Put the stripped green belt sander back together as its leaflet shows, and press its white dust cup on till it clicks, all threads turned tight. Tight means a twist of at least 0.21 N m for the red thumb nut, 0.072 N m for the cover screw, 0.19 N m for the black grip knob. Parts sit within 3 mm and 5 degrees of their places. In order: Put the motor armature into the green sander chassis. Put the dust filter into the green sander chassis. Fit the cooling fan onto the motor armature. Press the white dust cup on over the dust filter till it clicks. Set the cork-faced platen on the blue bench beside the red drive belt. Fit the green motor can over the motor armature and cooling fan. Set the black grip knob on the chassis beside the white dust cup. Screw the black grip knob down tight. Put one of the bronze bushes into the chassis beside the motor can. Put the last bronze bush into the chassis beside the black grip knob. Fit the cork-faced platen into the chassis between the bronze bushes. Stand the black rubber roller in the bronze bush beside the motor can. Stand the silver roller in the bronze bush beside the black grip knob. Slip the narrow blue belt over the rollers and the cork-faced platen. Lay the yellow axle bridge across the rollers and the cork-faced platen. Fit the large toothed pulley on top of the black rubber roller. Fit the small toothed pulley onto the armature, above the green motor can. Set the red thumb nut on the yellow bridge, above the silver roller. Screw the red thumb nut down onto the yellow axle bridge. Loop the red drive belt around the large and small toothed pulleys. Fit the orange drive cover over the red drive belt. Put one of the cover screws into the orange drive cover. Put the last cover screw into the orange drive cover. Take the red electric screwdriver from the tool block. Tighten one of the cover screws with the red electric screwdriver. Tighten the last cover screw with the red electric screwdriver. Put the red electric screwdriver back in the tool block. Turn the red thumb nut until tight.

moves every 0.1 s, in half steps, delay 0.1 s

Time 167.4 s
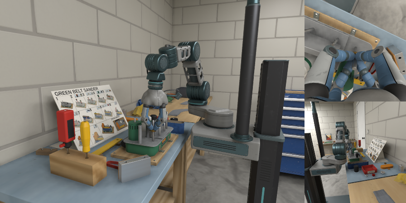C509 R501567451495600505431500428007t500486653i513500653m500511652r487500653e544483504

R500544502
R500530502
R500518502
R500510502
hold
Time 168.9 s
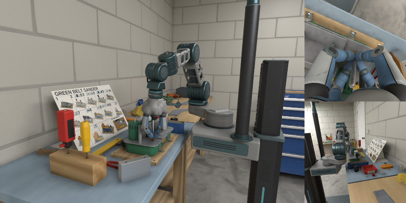C509 R500572451495600505431500428012t500483654i514500653m500514653r486500653e544485503

R500500500i513500505m500513505r487500505
R500498500t500496501i507500502m500506502r494500502
R500484500i502500500
R500466500t500497500i502500500m500503500r497500500
R500438502t500486500i514500500m500515500r485500500
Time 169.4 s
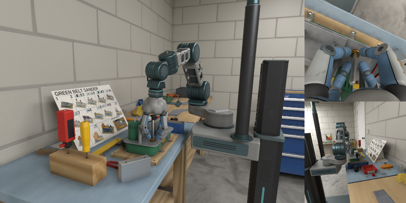C509 R501567451495600505431500428035t500473658i526500658m500526658r473500658e544484504

R500414502t500475500i526500500m500526500r474500500
R501412506t500466500i535500500m500535500r465500500
R505428515t500463499i539500499m500539499r462500499
R509452539502502500500t500466500i540500499m500540499r460500499
R513472567502504500500t500468499i531500500m500532499r469500500
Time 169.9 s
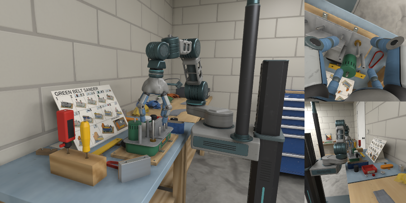C509 R501549455494600505430500428125t500427658i571500658m500571659r429500658e547477509

R516486596500506498500i522500499m500522499r478500499
R518494615499506498500
R515498625499506498500
R511498626
R501498626500506498500
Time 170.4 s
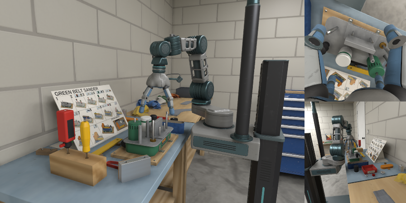C509 R505547484495600504427499431160t500407657i593500657m500593657r407500657e561471529

R496498627500508498500
R490498627499508498500
R482498625499506498500
R474498625500506498500
R469498622500506498500
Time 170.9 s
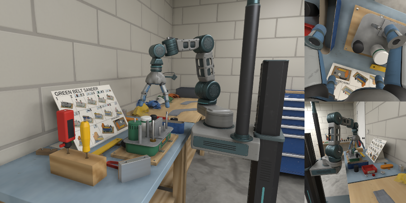C509 R502547518497600503423500436160t500407657i593500657m500593657r407500657e571470540

R463498621500508498500
R455498619500508500500
R447498617500506500500
R442498614500506500500
R435500610500506500500
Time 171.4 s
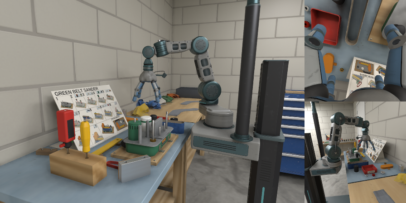C509 R490546549499600501420500440160t500407657i593500657m500593657r407500657e562472545

R429500606500508500500
R429502598e422536535
R430506586502506500500
R441524568
R449546551500504500500
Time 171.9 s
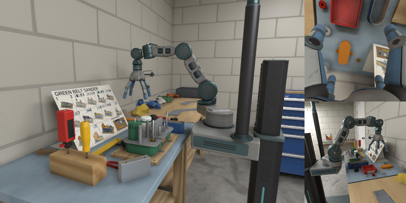C509 R474548574500600500417500444160t500407657i593500657m500593657r407500657e543481554

R455572543
R458590539
R464590528501502502500
R473578520
R483558512501502502500
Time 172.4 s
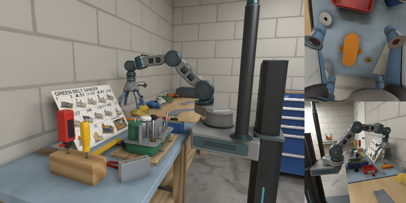C509 R464570584500600500416500446160t500407657i593500657m500593657r407500657e531490560

R488538505
R494520501
hold
R500500500500500500500
hold
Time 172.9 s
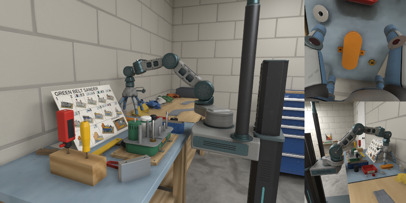C509 R463574585500600500416500446160t500407657i593500657m500593657r407500657e529493561

R500502500
R500516498e500510502
R502534499e499516504
R502550500
R502558500
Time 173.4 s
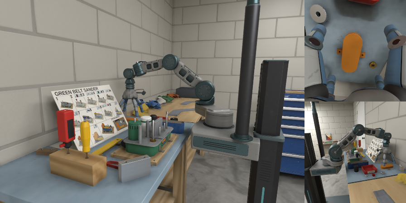C509 R463580585500600500416500446160t500407657i593500657m500593657r407500657e529495562

R500552500
R500534500
R500518500
hold
hold
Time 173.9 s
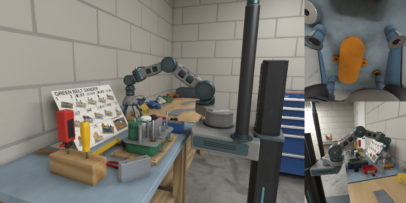C509 R463588585500600500416500446160t500407657i593500657m500593657r407500657e527498562

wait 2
R500502500
R500506500
R500508500
R500508500
R500508498
R500506498
